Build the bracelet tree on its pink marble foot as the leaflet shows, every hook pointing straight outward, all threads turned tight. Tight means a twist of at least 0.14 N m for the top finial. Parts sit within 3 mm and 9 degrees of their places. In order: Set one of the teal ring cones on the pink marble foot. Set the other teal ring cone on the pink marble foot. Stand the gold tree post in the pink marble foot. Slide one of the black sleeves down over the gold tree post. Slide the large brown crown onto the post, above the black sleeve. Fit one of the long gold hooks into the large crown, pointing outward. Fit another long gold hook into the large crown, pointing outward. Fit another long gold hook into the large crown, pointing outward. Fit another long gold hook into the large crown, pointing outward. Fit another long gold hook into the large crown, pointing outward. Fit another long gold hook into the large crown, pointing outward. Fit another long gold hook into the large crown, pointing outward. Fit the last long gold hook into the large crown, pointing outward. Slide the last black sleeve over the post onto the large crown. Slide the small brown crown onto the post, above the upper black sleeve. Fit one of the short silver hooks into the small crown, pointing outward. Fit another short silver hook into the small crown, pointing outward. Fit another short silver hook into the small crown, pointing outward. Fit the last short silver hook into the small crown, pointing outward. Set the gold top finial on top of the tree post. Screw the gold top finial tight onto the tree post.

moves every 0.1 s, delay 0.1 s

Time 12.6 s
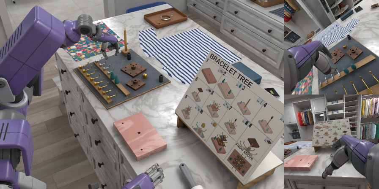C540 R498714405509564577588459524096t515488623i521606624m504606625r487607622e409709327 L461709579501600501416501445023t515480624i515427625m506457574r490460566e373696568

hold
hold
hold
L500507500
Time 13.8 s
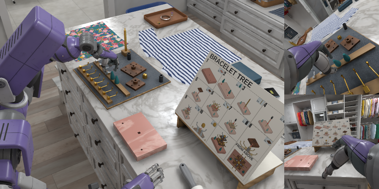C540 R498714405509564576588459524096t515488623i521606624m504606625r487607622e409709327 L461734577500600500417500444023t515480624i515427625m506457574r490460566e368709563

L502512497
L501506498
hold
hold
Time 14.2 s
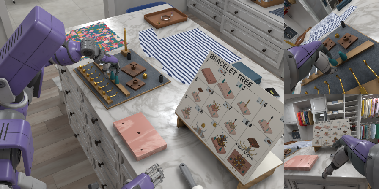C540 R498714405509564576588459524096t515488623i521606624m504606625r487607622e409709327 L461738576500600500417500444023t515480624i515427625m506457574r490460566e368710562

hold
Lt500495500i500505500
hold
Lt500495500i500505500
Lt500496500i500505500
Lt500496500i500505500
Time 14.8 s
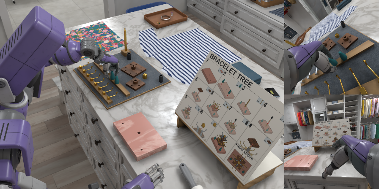C540 R498714405509564576588459524096t515488623i521606624m504606625r487607622e409709327 L461738576500600500417500444015t515474624i515432626m506457574r490460566e368710562

Lt500496500i500505500
Lt500496500i500506500
Lt500496500i500500499
Lt500496500i500500499
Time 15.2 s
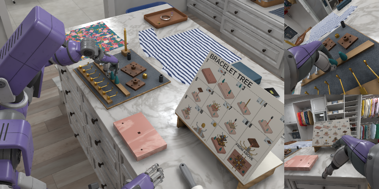C540 R498714405509564576588459524096t515488623i521606624m504606625r487607622e409709327 L461738576500600500417500444009t515470624i515436626m506457574r490460566e368710562

Lt500498500i501506499
Lt500494498i501513498m500500498r500500498
Lt501489496i502518495m500500497r500500497
L501496500t501487495m500500497r500500497
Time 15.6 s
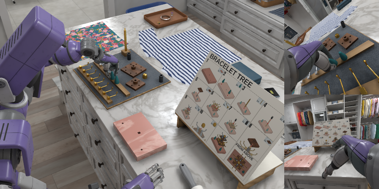C540 R498714405509564576588459524096t515488623i521606624m504606625r487607622e409709327 L461738576500600500417500444007t515469624i515437626m506457573r490459565e368710562

L502487500m500500497r500500497
L512481499m500500497r500500497e511479511
L529479498m500500497r500500497
L537483497500501500500m500500497r500499497
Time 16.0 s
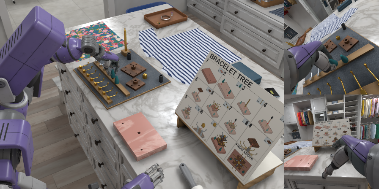C540 R498714405509564577588459524096t515488623i521606624m504606625r487607622e409709327 L465732576500600500417500444006t515469624i515439626m506456569r490459561e374700567

L531488498500500500500e527467510
L525492498m500500497r500499497
L524494496
L524494495m500500497r500499498
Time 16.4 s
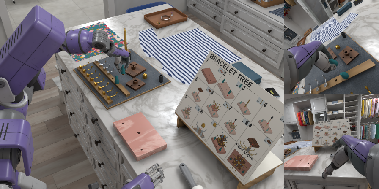C540 R498714405509564576588459524096t515488623i521606624m504606625r487607622e409709327 L478727575499600500417499444007t515469624i515439626m506456566r490458557e386695568

L529493491500501499500
L541491483
L550489473500501500500m500499499r500499500
L551488464501501500500
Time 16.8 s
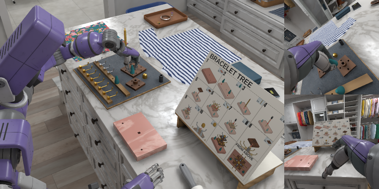C540 R498714405509564576588459524096t515488623i521606624m504606625r487607622e409709327 L493724569500600499416499445007t515469624i515439626m506456563r490457556e407704562

L545490458501501500500
L537491451
L527493446500501499500
L519495442500502499500
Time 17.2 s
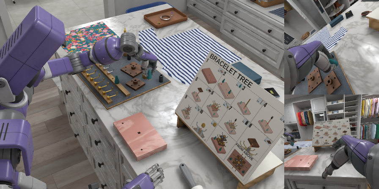C540 R498714405509564576588459524096t515488623i521606624m504606625r487607622e409709327 L511719549499600500416499446007t515469624i515439626m506455563r490457556e427705550

L512497439
L505498438500501500500e522504477
L499500437500501500500e520504477
L495501437500502500500
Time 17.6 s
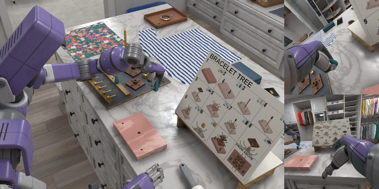C540 R498714405509564576588459524096t515488623i521606624m504606625r487607622e409709327 L515718523500600500415500448007t515469624i515439626m506455563r490457556e437707539

L492502439
L489503438
L487504438500501500500e516505471
L486505439e516491481
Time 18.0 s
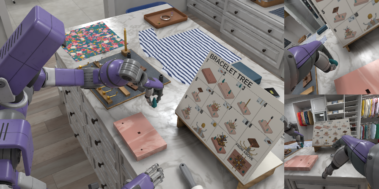C540 R498714405509564576588459524096t515488623i521606624m504606625r487607622e409709327 L511719495500600500414500449007t515469624i515439626m506455563r490457556e444710527

L485507441e517478487
L485510440499501501500e519476483
L485515444499502501500e517483478
L486520452e511496476
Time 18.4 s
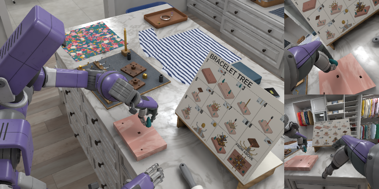C540 R498714405509564576588459524096t515488623i521606624m504606625r487607622e409709327 L504723470500600500413500451007t515469624i515439626m506455563r490457556e452702519

L488520463e507500479
L492517480e503498491
L495513493e501497500
L498506499e500498502
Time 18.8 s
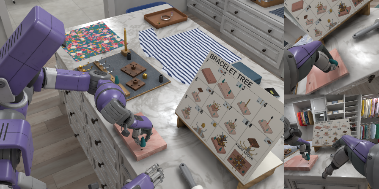C540 R498714405509564576588459524096t515488623i521606624m504606625r487607622e409709327 L499731456500600500413500451007t515469624i515439626m506455563r490457556e454701514

hold
hold
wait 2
L500501501
L499502501499500500500e500498504
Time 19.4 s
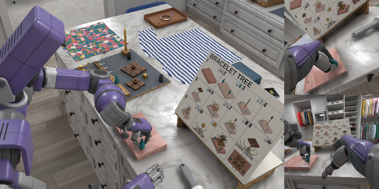C540 R498714405509564576588459524096t515488623i521606624m504606625r487607622e409709327 L499732456500600500413500451007t515469624i515439626m506455563r490457556e453701514

L499503501499500499500e500496505
L499503501e500495504
L500502500e501494503
L500503500e501494502
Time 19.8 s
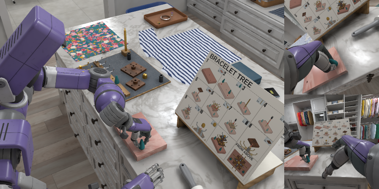C540 R498714405509564576588459524096t515488623i521606624m504606625r487607622e409709327 L499733457501600499413500451007t515469624i515439626m506455563r490457556e454699516

L500504500e501494502
L500504500e501494502
L500505501e501495502
L500505501e501495502
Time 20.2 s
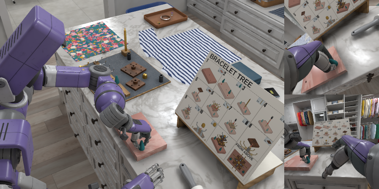C540 R498714405509564577588459524096t515488623i521606624m504606625r487607622e409709327 L499735457501600499413500451007t515469624i515439626m506455563r490457556e454697517

L500504500e501496501
hold
hold
Lt501492498i501509498
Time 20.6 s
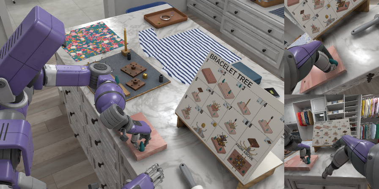C540 R498714405509564576588459524096t515488623i521606624m504606625r487607622e409709327 L499736457501600499413500451010t515471624i515437626m506455563r490457556e454696517

Lt500499500i500501500
Lt500501500i500499500
Lt500501500i500499500
Lt500502500i500498500
Lt500502500i500498500
Lt500508500i500492499m500501503r500501503
Lt500509500i500491499m500500504r500502506
Lt500506500m500502507r500503507
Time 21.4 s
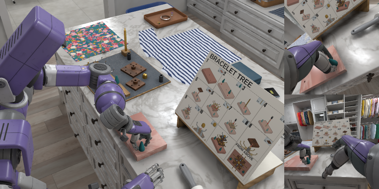C540 R498714405509564576588459524096t515488623i521606624m504606625r487607622e409709327 L499736457501600499413500451020t515478624i515430625m506456565r490458559e454696517

Li500497500m500501507r500502506
Lm500500506
L500498500m500499504r500500502e501495500
L500494500e502488501
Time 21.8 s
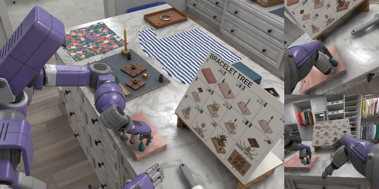C540 R498714405509564576588459524096t515488623i521606624m504606625r487607622e409709327 L499736457501600499413500451023t515480624i515426625m506457573r490460565e454695517

L500487500r500500501e503481502
L499479505500501500500e502473508
L497469518500506500500e496468522
L493466532500512500500
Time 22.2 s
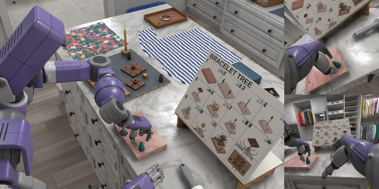C540 R498714405509564577588459524096t515488623i521606624m504606625r487607622e409709327 L498727460501600499411501455024t515480624i515426625m506456574r490460566e454684522

L489472547500516500500
L487481557500519501500
L487487560500522501500
L486491561500523500500
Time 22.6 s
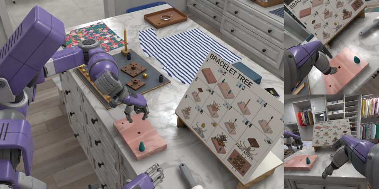C540 R498714405509564577588459524096t515488623i521606624m504606625r487607622e409709327 L493718483500600499402500481024t515480624i515426625m506456574r490460566e438680548

L485494562500524500500
L485495562501525501500
L485497561501526501500
L485499563500526500500
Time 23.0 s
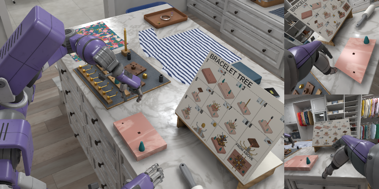C540 R498714405509564577588459524096t515488623i521606624m504606625r487607622e409709327 L487715510499600500402500519024t515480624i515426625m506456574r490460566e409680566

L485501562500525500500
L484503562501526500500
L484504562501526500500
L484506560500524500500
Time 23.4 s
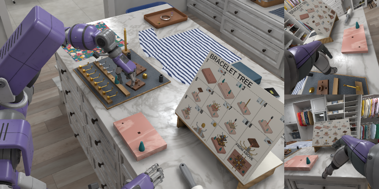C540 R498714405509564577588459524096t515488623i521606624m504606625r487607622e409709327 L480716537500600500416500554024t515480624i515426625m506456574r490460566e391679570

L483509559500523500500
L483513557501521500500
L482518554501519500500
L484521543501515500500
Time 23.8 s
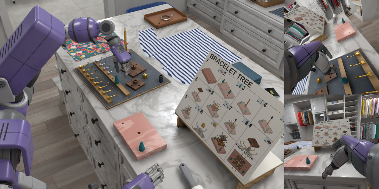C540 R498714405509564577588459524096t515488623i521606624m504606625r487607622e409709327 L473722562500600499436501577024t515480624i515426625m506456574r490460566e389680570

L489519524501510500500e503500500
L493515510501506501500
L497507503
hold
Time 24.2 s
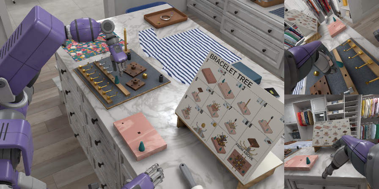C540 R498714405509564576588459524096t515488623i521606624m504606625r487607622e409709327 L470728569500600500444500583024t515480624i515426625m506456574r490460566e390680570

hold
hold
hold
L499507499
L498513497500500499500
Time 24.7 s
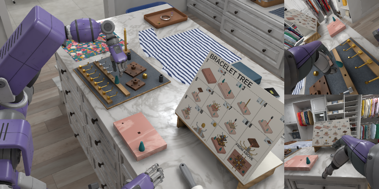C540 R498714405509564576588459524096t515488623i521606624m504606625r487607622e409709327 L470729569500600500444500583024t515480624i515426625m506456574r490460566e389680570

L497518497
L496518497
L496516497
L497511498
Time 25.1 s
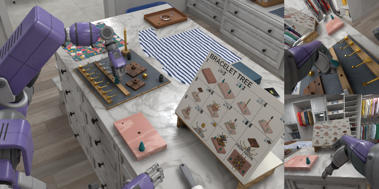C540 R498714405509564577588459524096t515488623i521606624m504606625r487607622e409709327 L468736568500600500444500583024t515480624i515426625m506456574r490460566e387681570

L498506499
hold
L500500500
hold
Lt500498500i500502500
Lt500496500i500504500
Lt500496500i500504500
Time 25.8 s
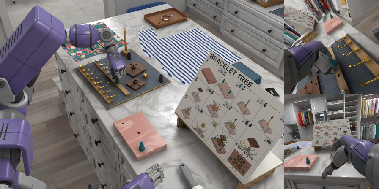C540 R498714405509564576588459524096t515488623i521606624m504606625r487607622e409709327 L468738567500600500444500583022t515479624i515427625m506456574r490460566e387681570

Lt500496500i500504500
Lt500497500i500504500
Lt500497500i500504500
Lt500497500i500504500
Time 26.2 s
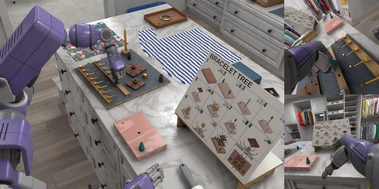C540 R498714405509564576588459524096t515488623i521606624m504606625r487607622e409709327 L468738567500600500444500583015t515474624i515433625m507456574r490460566e387681570

Lt500497500i500504500
Lt500496500i500504500
Lt500496500i500505500
Lt500496500i499500500
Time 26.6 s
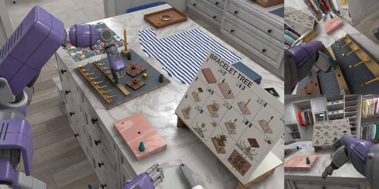C540 R498714405509564576588459524096t515488623i521606624m504606625r487607622e409709327 L468738567500600500444500583009t515471624i515436626m507456574r490460566e387681570

Lt500498500i500504499
Lt501493498i502509497m500500498r500500498
Lt501488496i502515495m500500497r500500497
L500499500t501487496m500500497r500500497
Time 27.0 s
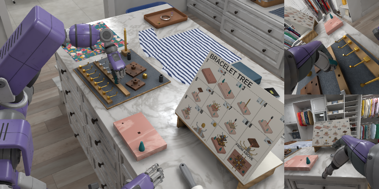C540 R498714405509564576588459524096t515488623i521606624m504606625r487607622e409709327 L468738567500600500444500583008t515470624i516438625m507456573r490460565e387681570

L500491499t501486496i502514496m500500497r500500497
L501481496m500500497r500500497
L503477480m500500497r500500497
L506477462500501500500m500500497r500499497
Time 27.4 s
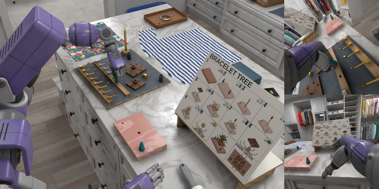C540 R498714405509564576588459524096t515488623i521606624m504606625r487607622e409709327 L468732566501600500444500583007t515469624i515438625m507456569r490460561e386680570

L508480449500502500500
L509483442500502500500m500500497r500499497
L509487439500502500500
L510490437499502500500m500500497r500499498
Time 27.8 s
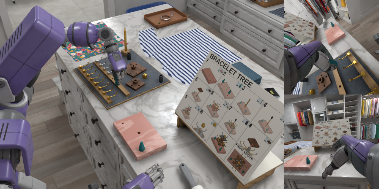C540 R498714405509564576588459524096t515488623i521606624m504606625r487607622e409709327 L471724543500600501446499584007t515469624i515438625m507456566r490459557e389680570

L509494439499502500500e524502497
L509496437500502500500e528500496
L510500438500502500500
L510505439499502500500
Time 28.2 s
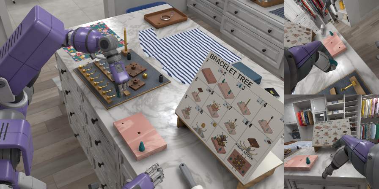C540 R498714405509564576588459524096t515488623i521606624m504606625r487607622e409709327 L475722515500600501449499586007t515469624i515438625m507456563r490458556e401681568

L508514446499502500500
L506521457
L503521475
L501517491
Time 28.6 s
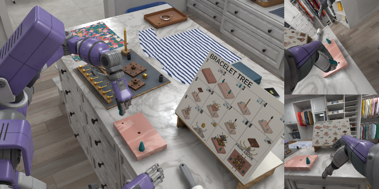C540 R498714405509564576588459524096t515488623i521606624m504606625r487607622e409709327 L478729494500600501451499587007t515469624i515438625m507456563r490458556e413685564

L500510499
L500503501500501500500
hold
hold
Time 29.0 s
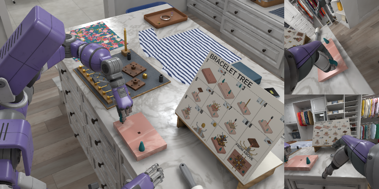C540 R498714405509564576588459524096t515488623i521606624m504606625r487607622e409709327 L478732493500600501452499588007t515469624i515438625m507456563r490458556e413686564

L500500500
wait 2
L500501500
L500503499
L501504499
L501504500
